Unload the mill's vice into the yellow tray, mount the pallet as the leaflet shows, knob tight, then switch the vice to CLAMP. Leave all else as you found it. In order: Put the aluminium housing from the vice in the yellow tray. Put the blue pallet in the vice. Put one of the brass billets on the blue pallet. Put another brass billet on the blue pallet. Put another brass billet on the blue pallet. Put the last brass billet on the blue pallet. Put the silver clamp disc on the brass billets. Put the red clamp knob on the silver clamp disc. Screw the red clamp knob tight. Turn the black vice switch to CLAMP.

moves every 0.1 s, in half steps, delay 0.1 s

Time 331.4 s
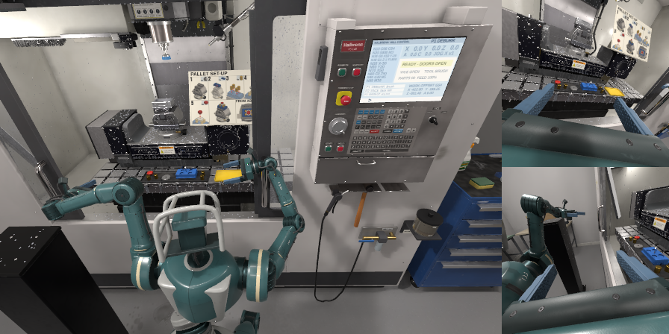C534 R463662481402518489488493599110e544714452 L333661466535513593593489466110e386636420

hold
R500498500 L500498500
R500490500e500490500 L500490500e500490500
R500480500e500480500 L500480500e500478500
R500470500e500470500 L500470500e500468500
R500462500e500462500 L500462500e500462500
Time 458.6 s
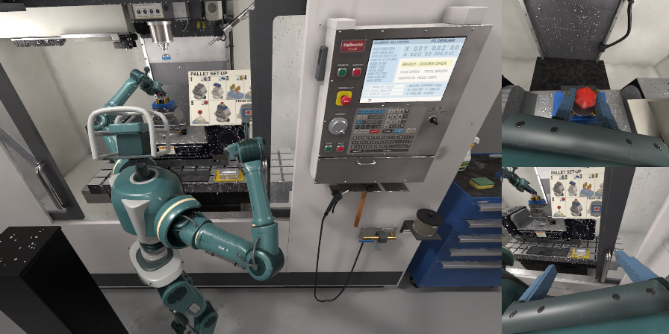C534 R489606448486540591596483523110e507643352 L363608614533564569590500456035e313620527

L500504498498596500500
L498504496500580498500
L498502498502560498500
L498502498502536500500
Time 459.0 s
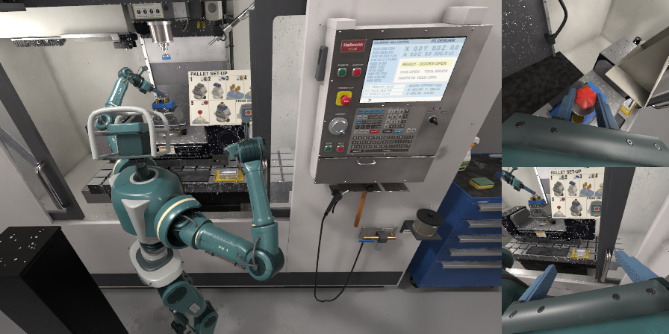C534 R489606448486540591596483522110e507643352 L363609614566564539551500414035e321618532

L496502500502516500500
L496502500
hold
hold
L496502502500484500514
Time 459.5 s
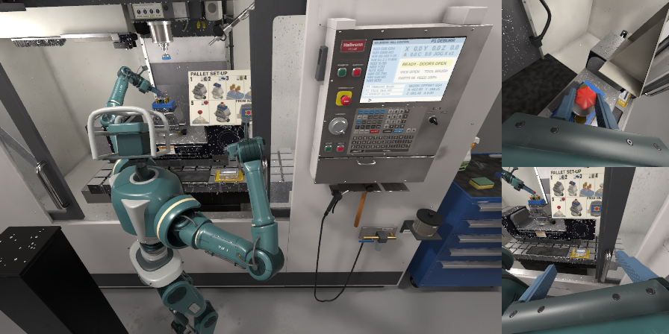C534 R489606448486540591596483522110e507643352 L363609614569564534545500411035e323616533

L494504501500464502509
L494504503500440502500e450536479
L495500506500420500500
L498498504500404500500
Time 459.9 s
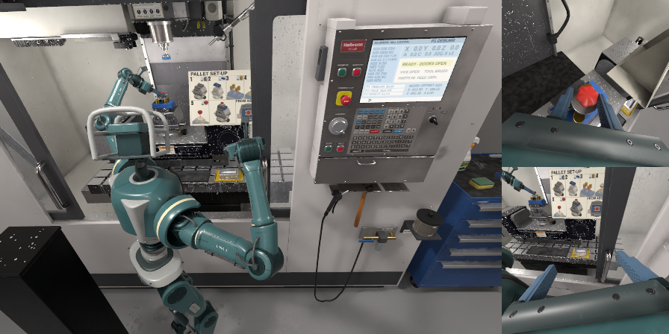C534 R489606448486540591596483523110e507643352 L362609614553565554571500430044e314622529

L496498502500398500500e500462478
L494498501500392500500
L494500501500390500500
L494498499500388500500
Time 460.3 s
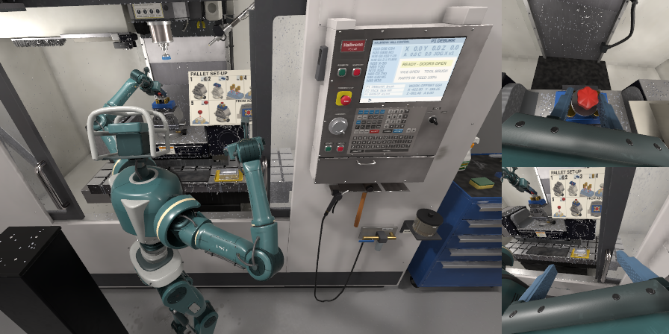C534 R489606448486540591596483522110e507643352 L361609615501565576600500498044e320608524

L494498497502388500500
L498498496502396500500
L500498496502408500500
L502498496500430500500
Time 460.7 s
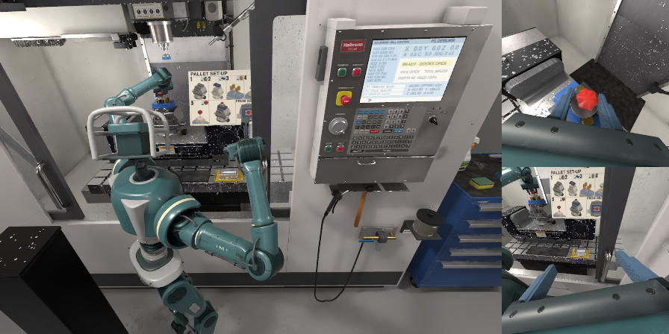C534 R489606448486540591596483522110e507643352 L360609614447564555572500569044e350595528

L502500496500452500480
L498500498500488500500
L496500502500522500500e453494489
L496500504500556500500
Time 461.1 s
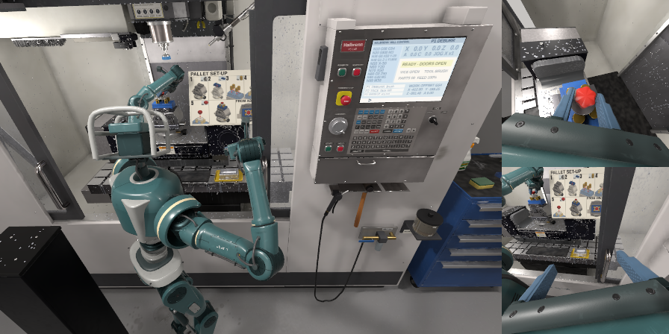C534 R489606448486540591596483522110e507643352 L361609614435564540552500585035e357596531

L495502506500580500500
L495502506498598500500
L497504506498608500500
L500504504498612500500e370600496
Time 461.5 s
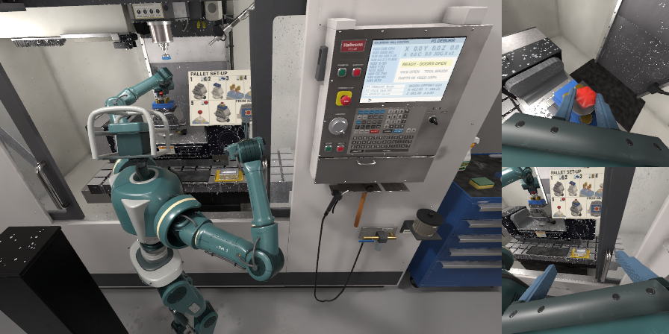C534 R490606448486540591596483523110e507643352 L362609615470565570592500539035e326602524

L500506502498610498500
L502506502500608498500
L502506500500608498500
L502506498500602500500
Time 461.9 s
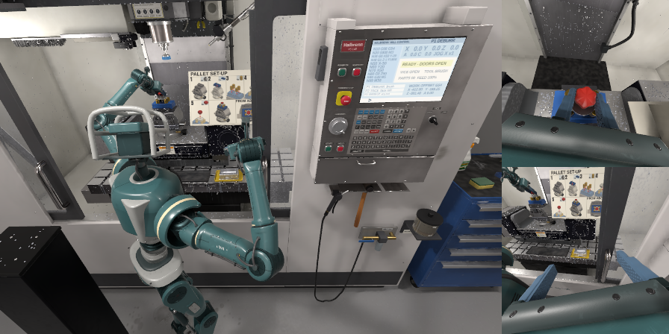C534 R489606448486540591596483523110e507643352 L363608614530564570592500461035e313621528

L500506498500594500500
L500504498500576498500
L500504498502552498514
L498504500500516500509
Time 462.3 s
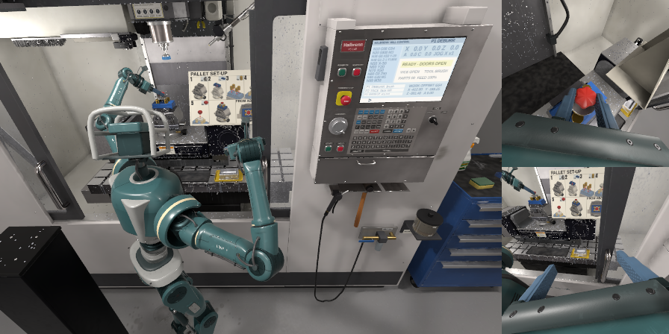C534 R489606448486540591596483522110e507643352 L363609614566564540552500415035e321617532

L498500502500482500500
L498498502500446502500
L496500504500422502500e454530476
L496500504500408500500
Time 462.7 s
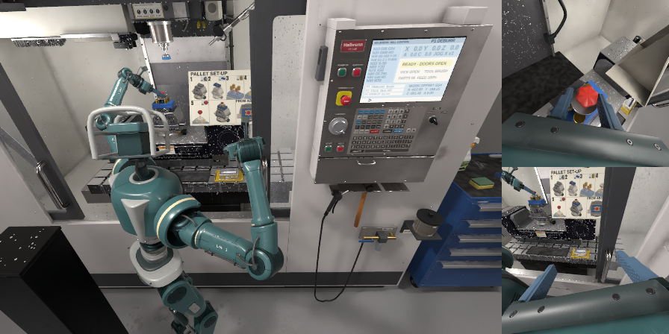C534 R489606448486540591596483523110e507643352 L363609614555565553569500428044e314621529

L495500506500398500500
L494498501502392500500
L494498499502390500500e560406482
L494496499500390500500
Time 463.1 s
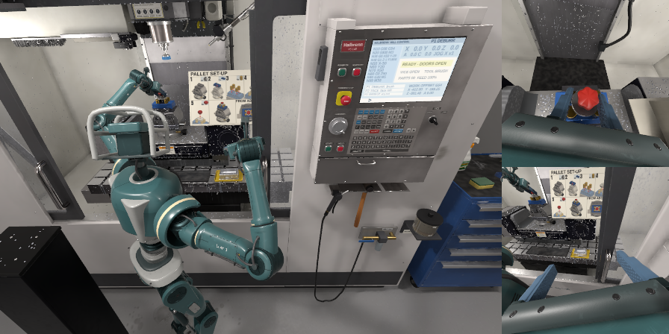C534 R489606448486540591596483522110e507643352 L361609615504564577600500495044e319608524

L494498499500390500500
L496498498502394500500
L501498494502404500500
L503500494502424498500
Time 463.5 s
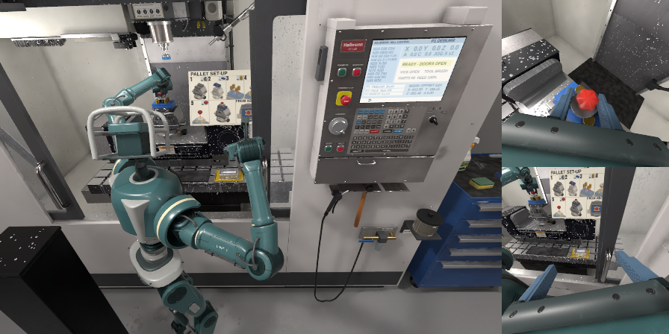C534 R489606448486540591596483522110e507643352 L360609615448564556574501567044e349595528

L502502496502448500480
L498500498500482500500
L498500500500516500500
L496500502498550500500e408490473
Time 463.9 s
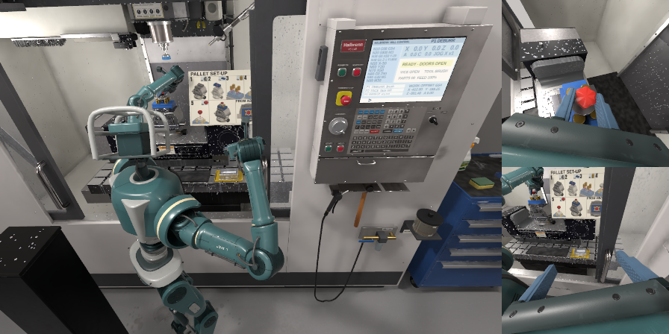C534 R489606448486540591596483522110e507643352 L360609614434564540552500586035e357595530

L496500504498574500500
L495502506498594500500
L497502506498606500500
L500504504498610500500
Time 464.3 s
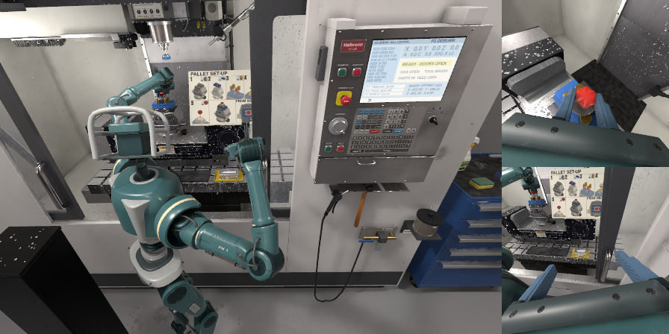C534 R489606448486540591596483523110e507643352 L361609615467564569590500543035e328600524

L500504502498612500500
L502504502500610500500
L502506500500606498500
L500506498500600498500
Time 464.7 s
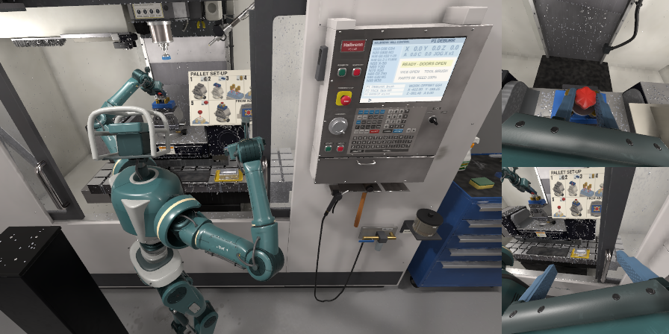C534 R489606448486540591596483523110e507643352 L363609614528564571593500464035e313619526

L500506498500596500500
L500504498500580500500
L498502498500558498515
L498502500500524500509
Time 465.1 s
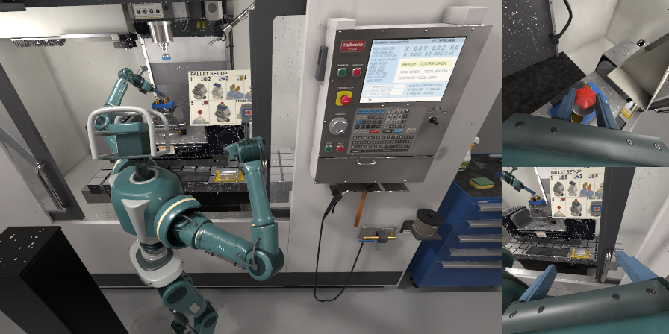C534 R489606448486540591596483522110e507643352 L363609614565564541554500416035e321617532

L498502502500488500500
L498500502500454500500e456530482
L496502504500426502500
L495500506500408502500
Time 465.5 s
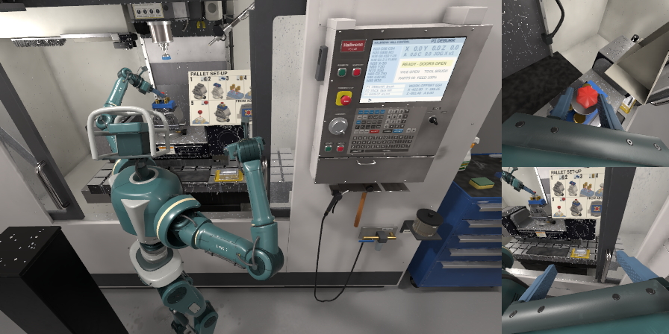C534 R489606448486540591596483523110e507643352 L363609614557565551566500425044e314621529

L496498504500400500500
L494498501500394500500e519438474
L494498499500392500500
L494500499502388500500
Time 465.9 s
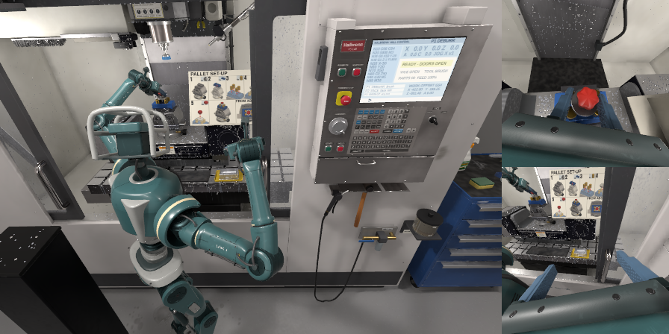C534 R489606448486540591596483522110e507643352 L361609615508565576599500489044e318609523

L494498497502386500500
L496498498502392500500e642444532
L500498498502402500500
L500502496500420500500
